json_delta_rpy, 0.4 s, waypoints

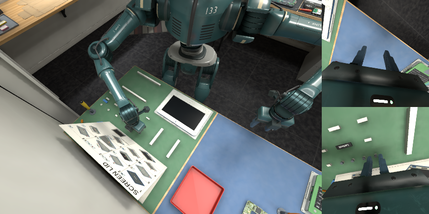R 514 -153 42, 0 0 -100, 31 95 0, 19. L 366 395 170, 0 0 -100, -3 100 0, 50. Base. Camera 719 87 802, -43 -19 -88, -33 94 -4

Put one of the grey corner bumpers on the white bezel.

{"right": {"position": {"x": 4.1, "y": -0.9, "z": -4.7}, "rotation": {"roll": -0.1, "pitch": -0.3, "yaw": 0.0}}, "left": {"position": {"x": 0.9, "y": 5.2, "z": 2.3}, "rotation": {"roll": -0.1, "pitch": 0.1, "yaw": 0.7}}, "base": {"forward": -0.1, "left": 0.0, "turn_left": 0.0}}
